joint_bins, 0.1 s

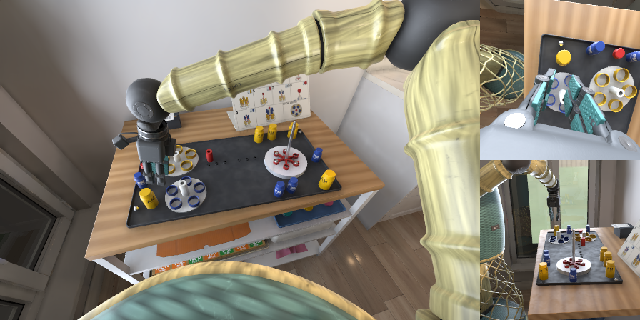R joints 119 -4 82 109 116 59 -2, 397 351 957, -9 21 -97, 94 33 -2, 28. Torso joints 523. Camera 128 24 1373, 67 20 -71, 29 -96 0

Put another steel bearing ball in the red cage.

127 119 130 122 128 127 128 63 128
